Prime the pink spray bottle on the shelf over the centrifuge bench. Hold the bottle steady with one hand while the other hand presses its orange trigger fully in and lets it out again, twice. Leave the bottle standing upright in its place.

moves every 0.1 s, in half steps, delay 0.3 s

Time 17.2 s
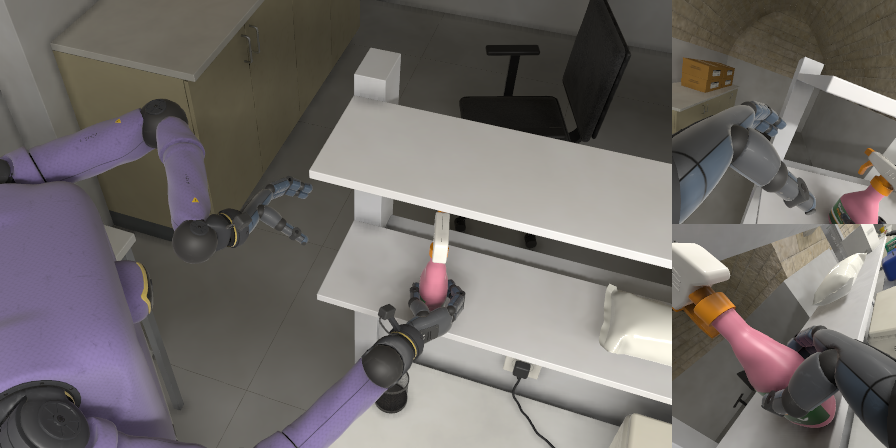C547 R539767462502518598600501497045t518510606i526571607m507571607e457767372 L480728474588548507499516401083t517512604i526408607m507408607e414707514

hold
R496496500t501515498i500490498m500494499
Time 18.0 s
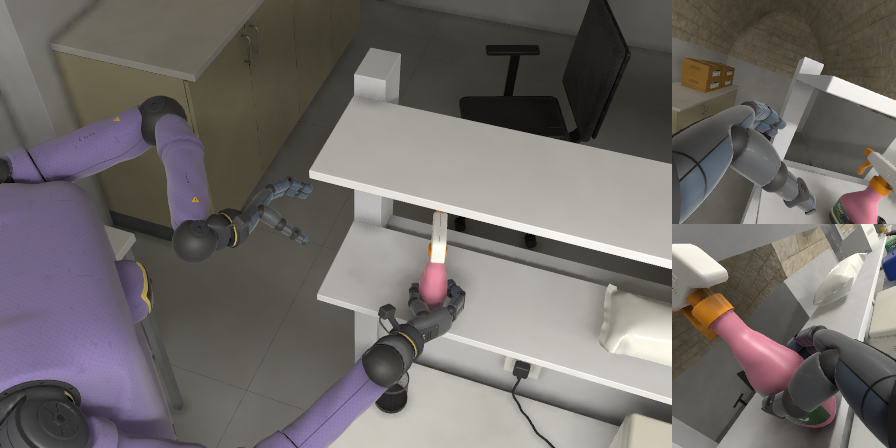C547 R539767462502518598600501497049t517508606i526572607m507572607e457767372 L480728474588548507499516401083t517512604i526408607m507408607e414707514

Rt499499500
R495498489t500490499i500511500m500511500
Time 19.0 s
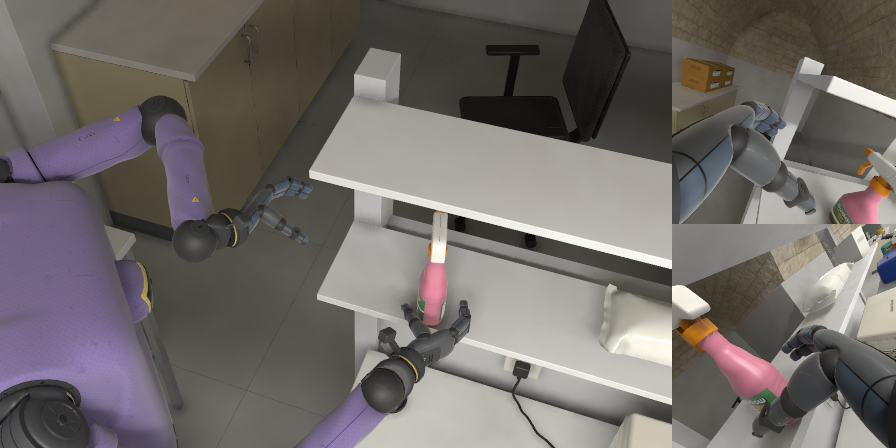C547 R538766445503518598600501497083t517489604i526592607m507592607e455770355 L480728474588548507499516401083t517512604i526408607m507408607e414707514

R494486447
R495490467
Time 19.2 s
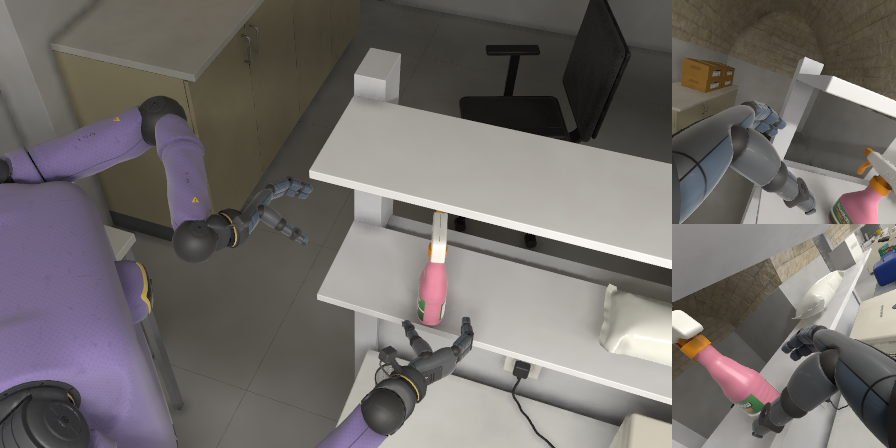C547 R538765435503518598600501497083t517489604i526592607m507592607e454769347 L480728474588548507499516401083t517512604i526408607m507408607e414707514

R496494487
hold
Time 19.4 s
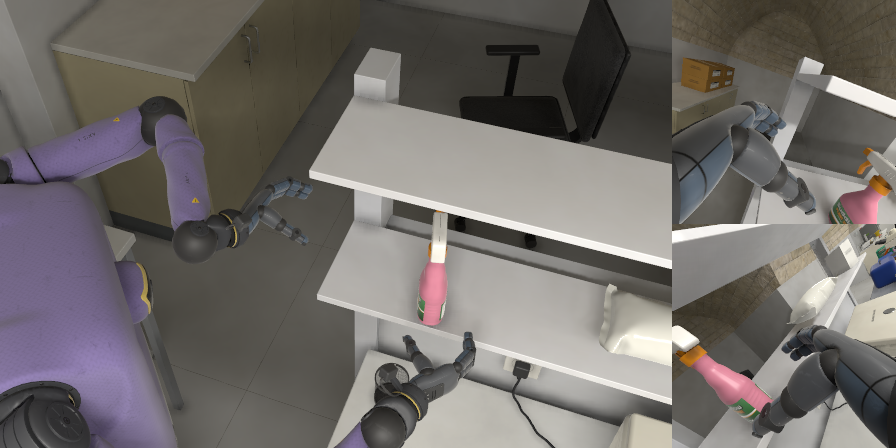C547 R538763428503518598600501497083t517489604i526592607m507592607e453768341 L480728474588548507499516401083t517512604i526408607m507408607e414707514

hold
hold
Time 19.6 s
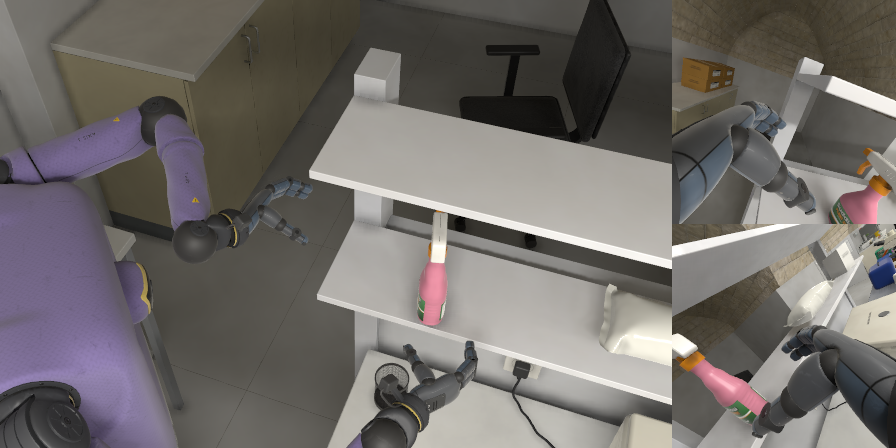C547 R538763424503518598600501497083t517489604i526592607m507592607e453768340 L480728474588548507499516401083t517512604i526408607m507408607e414707514

hold
R495496503
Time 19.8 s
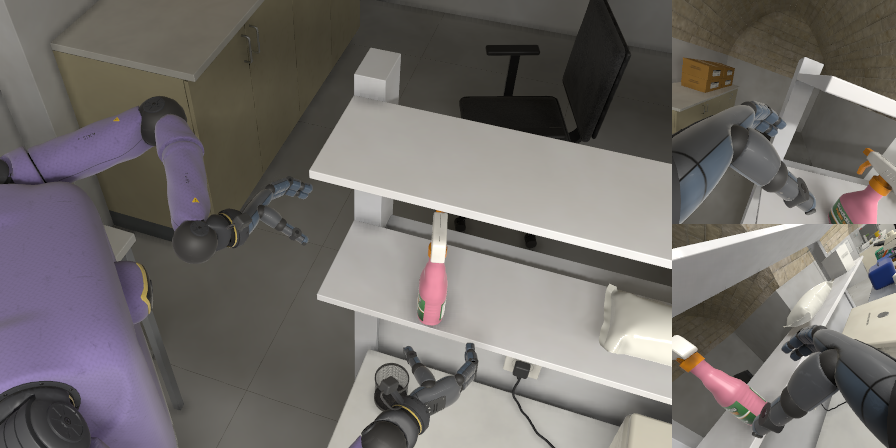C547 R538763424502518598600501497083t517489604i526592607m507592607e453768340 L480728474588548507499516401083t517512604i526408607m507408607e414707514

R493496504
hold
hold
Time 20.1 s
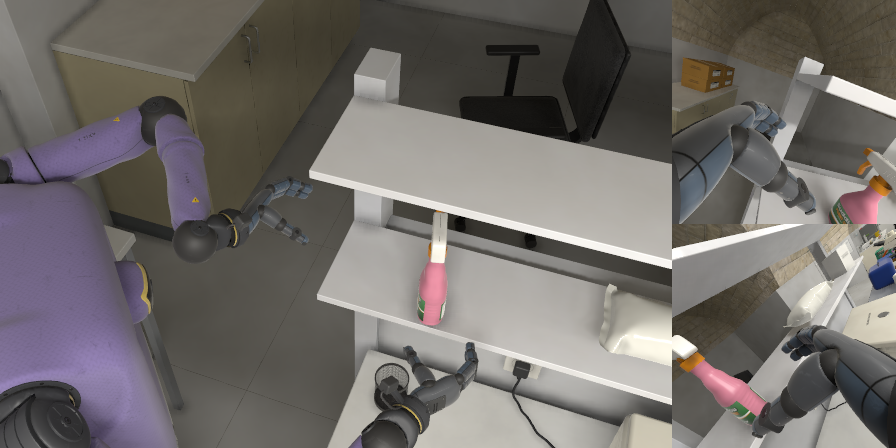C547 R538763425502518598600501497083t517489604i526592607m507592607e453768340 L480728474588548507499516401083t517512604i526408607m507408607e414707514

R496498502
hold
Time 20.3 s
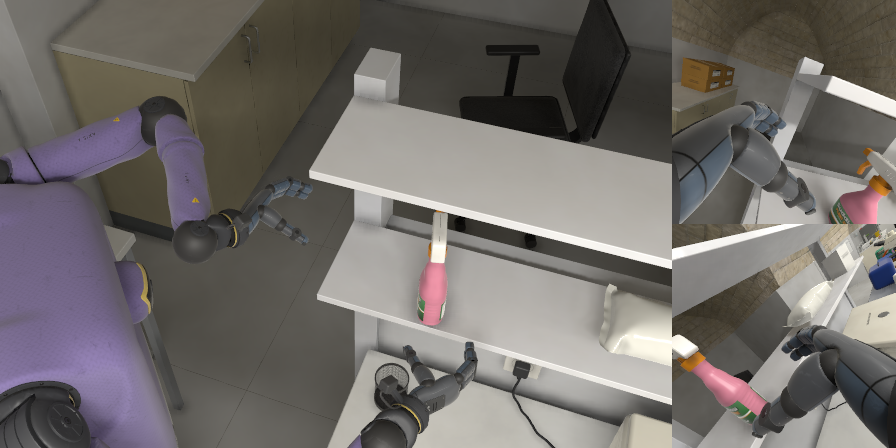C547 R538762425502518598600501497083t517489604i526592607m507592607e453768340 L480728474588548507499516401083t517512604i526408607m507408607e414707514

hold
hold
hold
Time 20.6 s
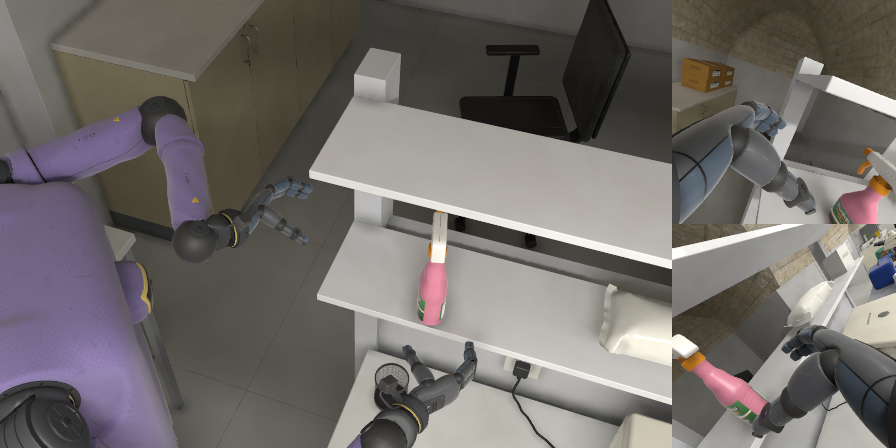C547 R538763425502518598600501497083t517489604i526592607m507592607e453768340 L480728474588548507499516401083t517512604i526408607m507408607e414707514

hold
hold
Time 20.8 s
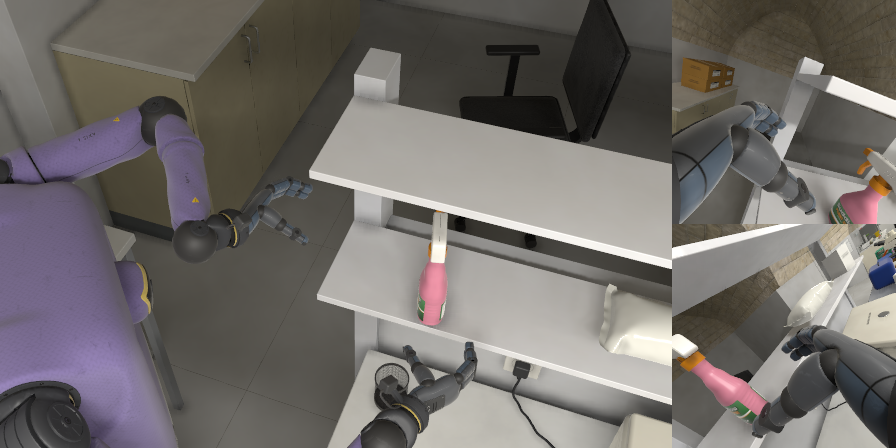C547 R538763425502518598600501497083t517489604i526592607m507592607e453768340 L480728474588548507499516401083t517512604i526408607m507408607e414707514

hold
hold
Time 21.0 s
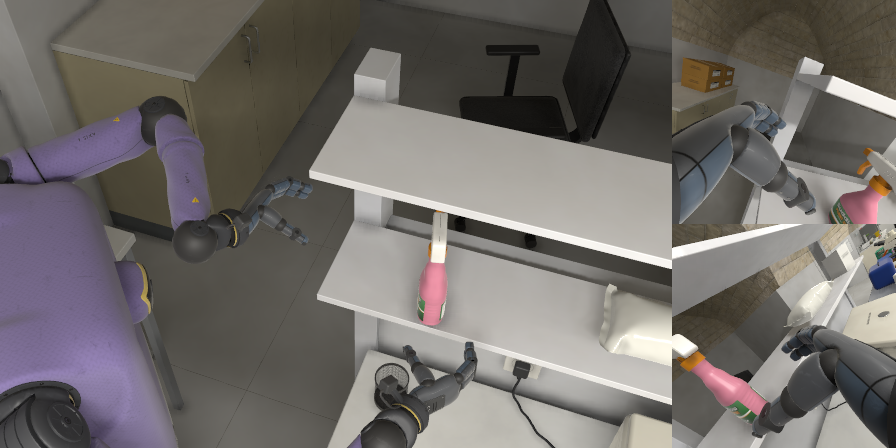C547 R538763425502518598600501497083t517489604i526592607m507592607e453768340 L480728474588548507499516401083t517512604i526408607m507408607e414707514

hold
hold
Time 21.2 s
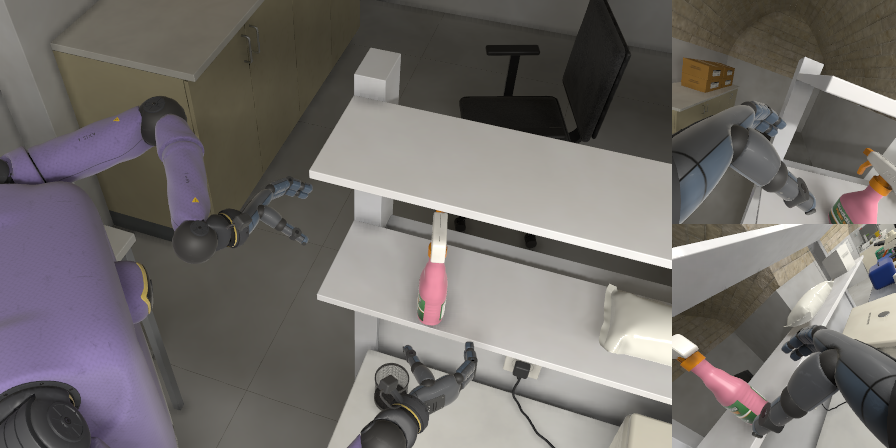C547 R538763425502518598600501497083t517489604i526592607m507592607e453768340 L480728474588548507499516401083t517512604i526408607m507408607e414707514

hold
hold
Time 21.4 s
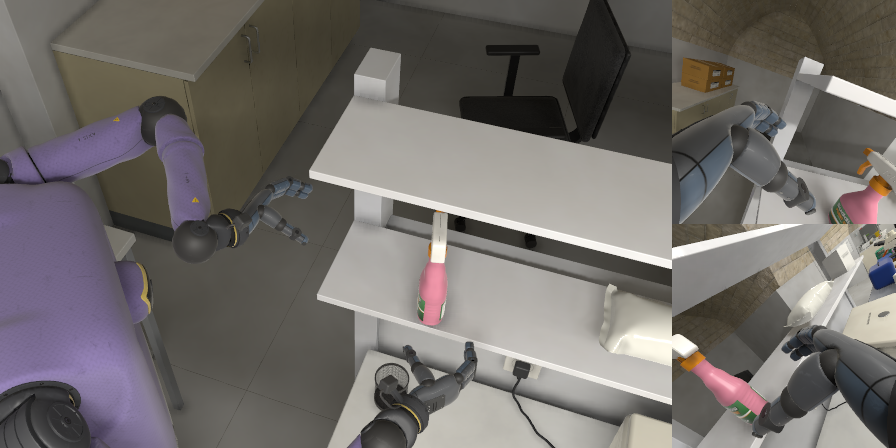C547 R538763425502518598600501497083t517489604i526592607m507592607e453768340 L480728474588548507499516401083t517512604i526408607m507408607e414707514

done
